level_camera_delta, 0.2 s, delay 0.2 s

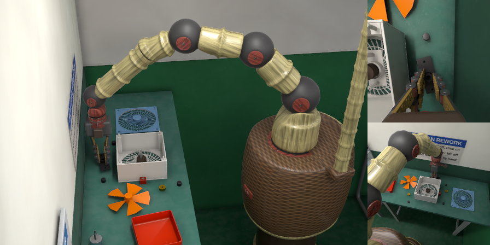R -311 1311 1585, 1 100 -1, -99 1 -12, 20. Base. Camera 1344, 0 59 81, 100 0 0

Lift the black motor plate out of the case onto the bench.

R501507500500500500511 B500500500
